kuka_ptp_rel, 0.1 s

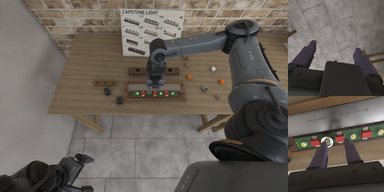R joints 79 72 -96 113 -76 -10 1, 390 -388 912, 1 -1 -100, -78 -62 0, 41. L joints 140 21 -132 134 -45 21 -155, 341 121 1077, 0 0 -100, 20 -98 0, 94. Torso joints 454. Base. Head -52 63. Camera 200 -49 1568, 28 -36 -89, -79 -62 0

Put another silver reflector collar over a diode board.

R: PTP_REL {A1 -0.62, A2 3.89, A3 0.05, A4 1.58, A5 0.70, A6 -0.12, A7 -2.42}
L: PTP_REL {A1 0.02, A2 0.02, A3 -0.03, A4 -0.02, A5 -0.02, A6 0.01, A7 -0.06}
